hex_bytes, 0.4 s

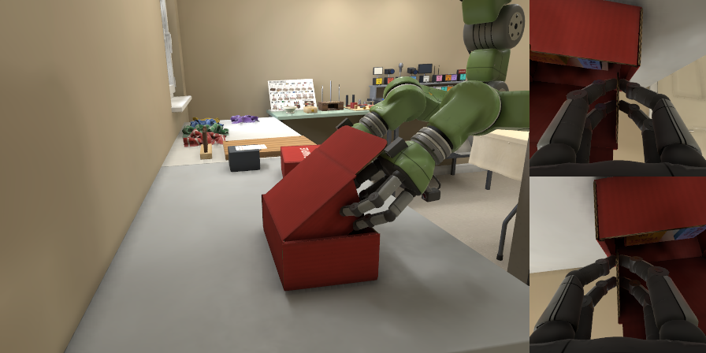R 101 227 762, -77 62 -11, 8 -8 -99, 0, tips 18 -6 146, 18 6 146, -18 6 146, -18 -6 146. L 132 229 550, -77 63 -11, 21 8 -97, 0, tips 18 6 146, 18 -6 146, -18 -6 146, -18 6 146. Base. Camera 346, -1 28 96, 100 4 0

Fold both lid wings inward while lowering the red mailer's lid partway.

82F8077AC7F27D97AFFCE7FE73B8548009118858009038818006F5883804802801800800800FFF800800800800800800800800800800800800800800800
